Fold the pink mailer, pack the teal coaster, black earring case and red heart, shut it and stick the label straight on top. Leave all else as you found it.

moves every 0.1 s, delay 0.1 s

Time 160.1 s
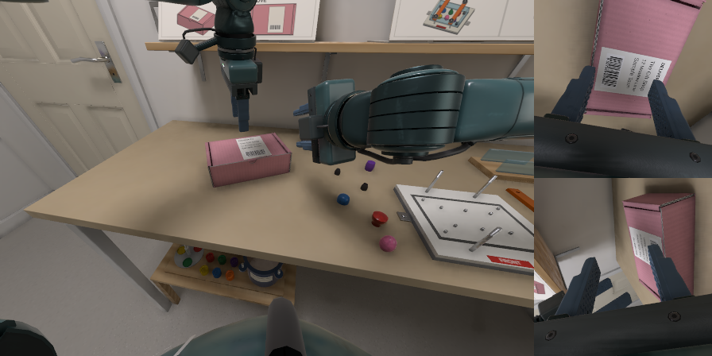C538 R514538335470542586514591460051e606513282 L484540350494598517467482593056e431489290

hold
hold
hold
hold
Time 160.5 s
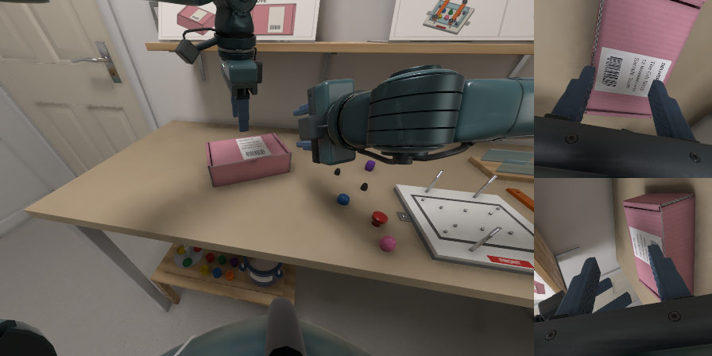C538 R514538335470542586514591460051e606513282 L484540350494598517467482593056e431489290

hold
hold
hold
hold
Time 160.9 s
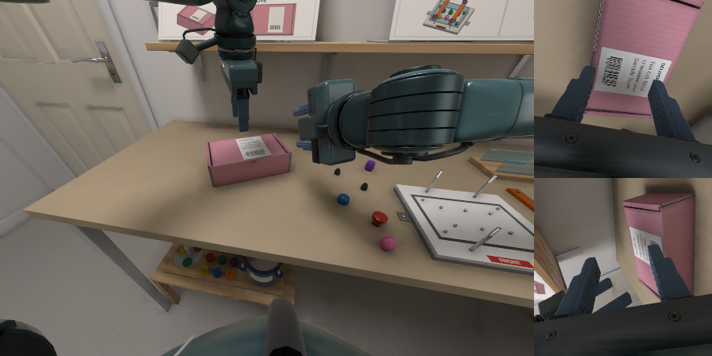C538 R514538335470542586514591460051e606513282 L484540350494598517467482593056e431489290

done
